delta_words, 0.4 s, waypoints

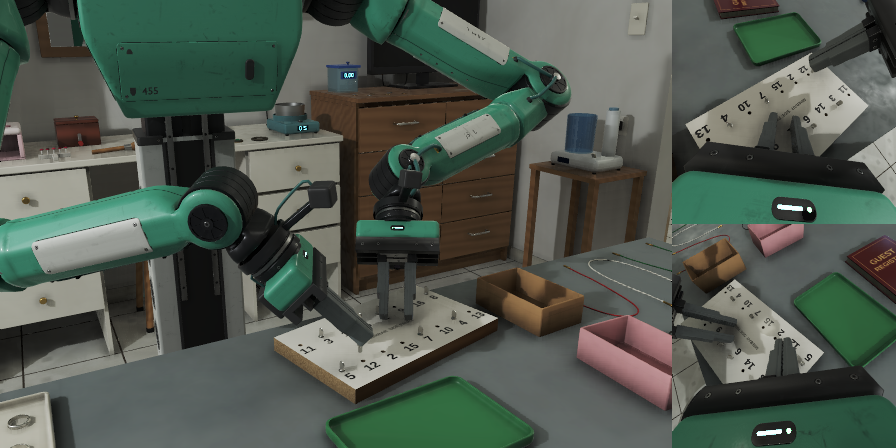R 23 317 604, 71 71 2, 3 -1 -100, 1. L 74 338 703, -7 68 -73, -99 1 11, 20. Camera 1151, 0 30 95, 100 1 0

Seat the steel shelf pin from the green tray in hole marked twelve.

R right 1 tipaway 0 close 1 L down 8 tipaway 0
